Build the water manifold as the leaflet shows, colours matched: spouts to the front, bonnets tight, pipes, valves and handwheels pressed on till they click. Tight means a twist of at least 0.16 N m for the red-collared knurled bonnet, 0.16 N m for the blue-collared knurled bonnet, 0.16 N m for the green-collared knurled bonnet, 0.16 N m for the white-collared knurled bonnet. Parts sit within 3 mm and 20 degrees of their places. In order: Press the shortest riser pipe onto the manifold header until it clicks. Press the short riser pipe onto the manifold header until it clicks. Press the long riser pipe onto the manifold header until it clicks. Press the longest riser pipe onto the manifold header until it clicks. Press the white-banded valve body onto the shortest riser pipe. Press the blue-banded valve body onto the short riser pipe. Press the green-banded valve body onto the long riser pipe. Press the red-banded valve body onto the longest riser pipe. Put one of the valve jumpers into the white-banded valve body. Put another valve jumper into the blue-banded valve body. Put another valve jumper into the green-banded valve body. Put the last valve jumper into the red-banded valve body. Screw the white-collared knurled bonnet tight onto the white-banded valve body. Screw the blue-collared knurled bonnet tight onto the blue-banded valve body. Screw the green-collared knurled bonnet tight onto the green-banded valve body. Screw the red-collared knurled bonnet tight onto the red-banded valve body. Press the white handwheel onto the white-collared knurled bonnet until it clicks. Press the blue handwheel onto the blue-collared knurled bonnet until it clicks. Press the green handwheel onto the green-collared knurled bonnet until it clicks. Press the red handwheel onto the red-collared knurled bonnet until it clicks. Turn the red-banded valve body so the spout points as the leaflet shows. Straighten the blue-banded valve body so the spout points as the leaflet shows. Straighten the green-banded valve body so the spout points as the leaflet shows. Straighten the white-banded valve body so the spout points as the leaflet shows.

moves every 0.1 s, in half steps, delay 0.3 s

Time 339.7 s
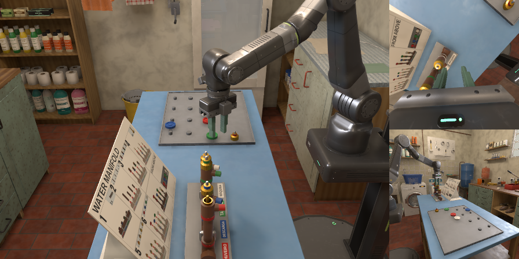C531 R516644479500600499579500561034e595541496

R519526558500464500500
R520526556500464500500
R522528557500464500500
R521526559502462501500
R519526558502462501500
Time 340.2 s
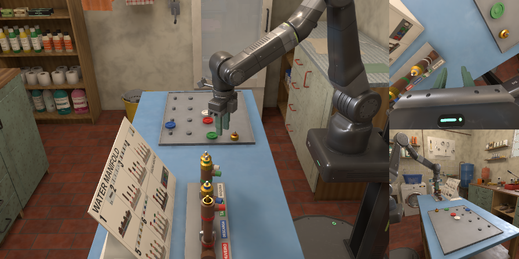C531 R521652495500600499554500584034e596539502

R520526556500464500500
R520528556500464500500
R521528559500464500500
R521526559502464501500
R519526558502464501500
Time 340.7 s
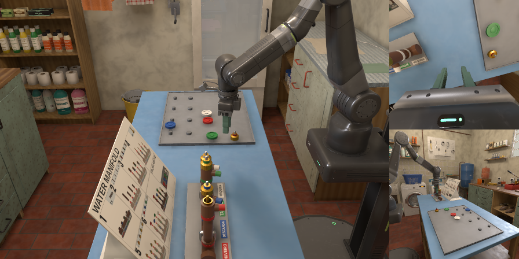C531 R526659510500600499523501597034e595539507

R520526556500462500500
R520526556500462500500
R522526557502464501500
R519528558502464501500
R520528556500464500500
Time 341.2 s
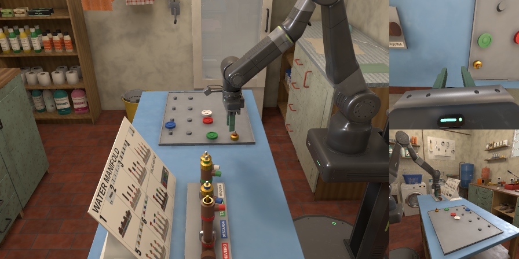C531 R531667526500600499488501599034e593540513

R520528556500464500500
R520528556502464501500
R520528551502464501500
R513522536500474500500
R507516520500486500500
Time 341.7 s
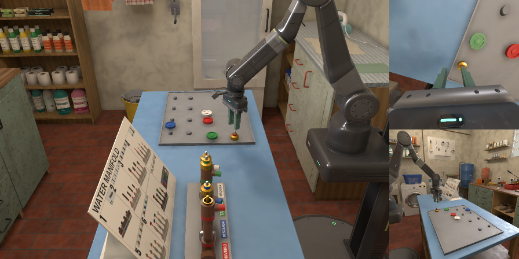C531 R536675541500600499455501589034e589542520

R503508508502494501500
hold
hold
R503498499500500500500
hold
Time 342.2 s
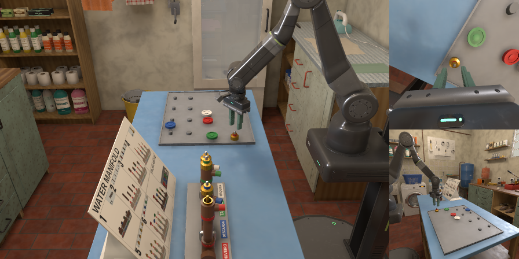C531 R538680548500600500441500581034e585544525

R500510500
R498528499
R498538499
R502532501
R502524501
R503520499
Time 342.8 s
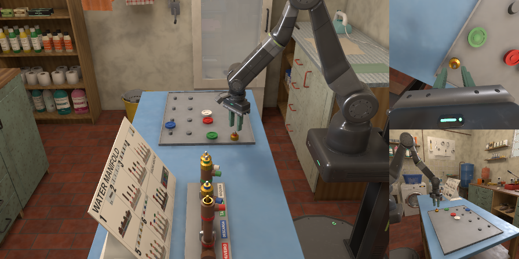C531 R538682548500600500441500581034e583546525

R503514499
R503506499
hold
hold
R502498501500500500466
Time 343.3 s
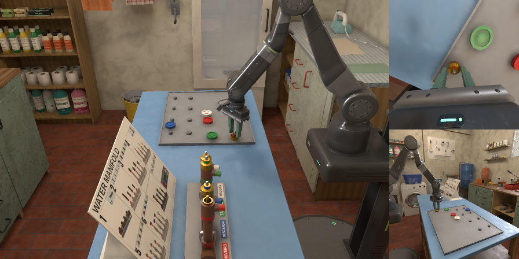C531 R538689548500600500441500581034e577549526

hold
hold
hold
hold
hold
hold
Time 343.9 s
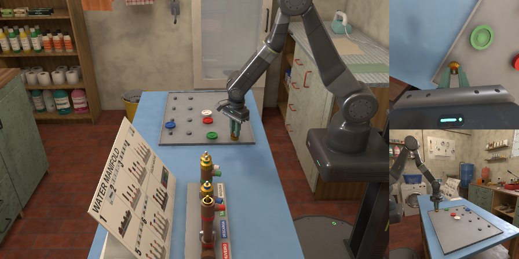C531 R538689548500600500441500581017e577550526

hold
hold
R501498498
R502500496
R502500496
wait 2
R503488499
R501474498500498500500
R499458491500488500500
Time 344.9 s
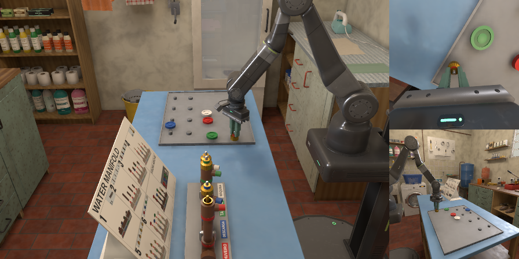C531 R538689548500600500441500581016e577550526

R498448480500478500500
R493450454500470500500
R489458433500464500500
R485464420500462500500
R486466419500462500500
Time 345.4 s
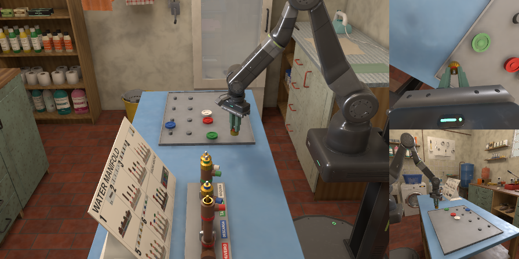C531 R537680545500600500432500573016e583545524

R486466419500462500500
R485466420498462499500
R485466420498462499500
R485468420499462502500
R487468421499462502500
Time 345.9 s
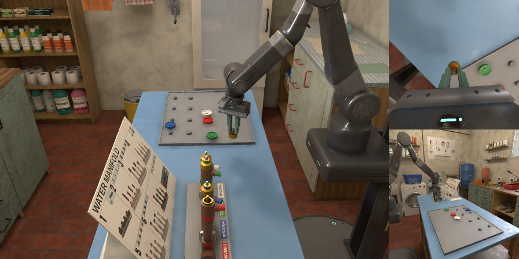C531 R533671523500600501411500545016e590541513

R485466420498462499500
R485466420498462499500
R485466420500462500500
R487466421500462500500
R487466421498462499500
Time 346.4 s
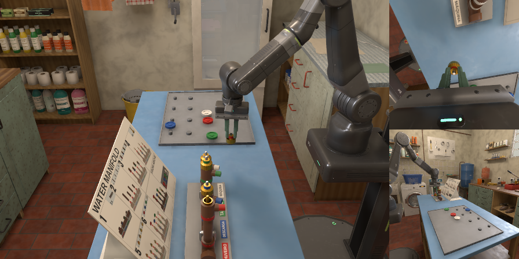C531 R528662502500600500401500510016e595539504

R485468420498462499500
R485468420499462502500
R485466420499462502500
R485466420498462499500
R485466420498462499500
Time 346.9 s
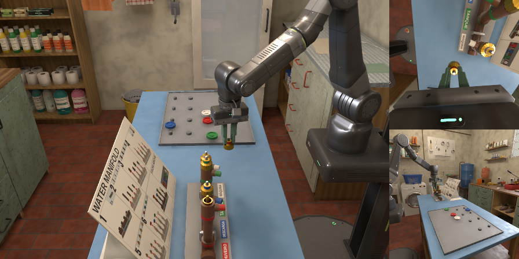C531 R525654482501600500402501478016e597540497

R487466421500462500500
R487466421500462500500
R487468421500462500500
R484466422497462501500
R486466423497462501500
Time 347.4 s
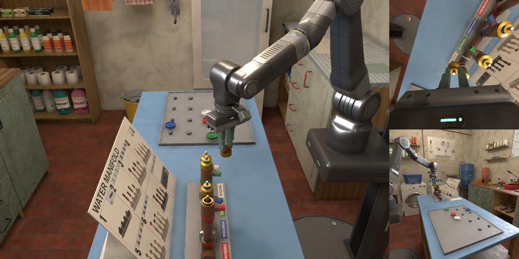C531 R520645458500600501419501442016e596542489

R486466423500462500500
R487466421500464500500
R485466420498464499500
R486466423497462501500
R486466423499462502500
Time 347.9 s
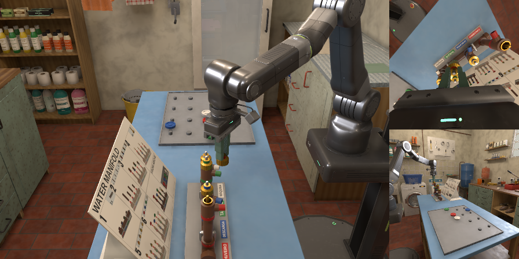C531 R515636436500600501444501417016e593547479

R486470423500462500500
R485488420500462500500
R486504423498464499500
R491512444498474499500
R494512472499484502500
